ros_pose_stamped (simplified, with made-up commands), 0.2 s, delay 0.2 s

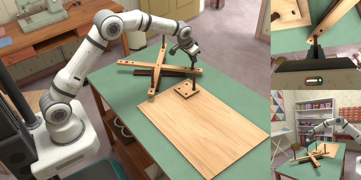R 787 31 110, 37 7 -93, -5 100 6, 13. Base. Camera 115 -828 873, 26 71 -65, 88 -45 -14
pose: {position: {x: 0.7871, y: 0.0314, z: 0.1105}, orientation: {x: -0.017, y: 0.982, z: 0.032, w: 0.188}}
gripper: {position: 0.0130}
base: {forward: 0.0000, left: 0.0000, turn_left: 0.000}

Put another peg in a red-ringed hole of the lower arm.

pose: {position: {x: 0.7831, y: 0.0355, z: 0.1252}, orientation: {x: -0.024, y: 0.975, z: 0.007, w: 0.221}}
gripper: {position: 0.0000}
base: {forward: 0.0001, left: 0.0000, turn_left: 0.000}
